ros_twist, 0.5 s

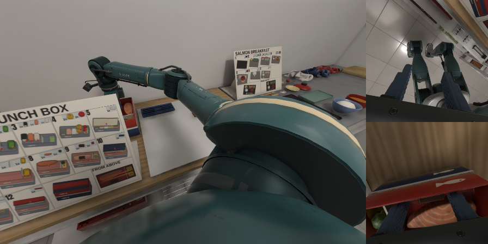R 610 -263 84, 0 1 -100, 85 -53 0, 63. L 282 234 221, -4 -27 -96, -12 -95 28, 50. Base. Head -53 42. Camera 80 -67 444, 45 -59 -67, -80 -60 0

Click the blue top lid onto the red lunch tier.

right_twist: {linear: {x: -0.014, y: -0.062, z: 0.097}, angular: {x: 0.00, y: 0.00, z: 0.00}}
right_gripper: {position: 0.063}
left_twist: {linear: {x: 0.000, y: 0.000, z: 0.000}, angular: {x: 0.00, y: 0.00, z: 0.00}}
left_gripper: {position: 0.050}
cmd_vel: {linear: {x: 0.000, y: 0.000}, angular: {z: 0.000}}
head: {pan: 0.00, tilt: 0.00}
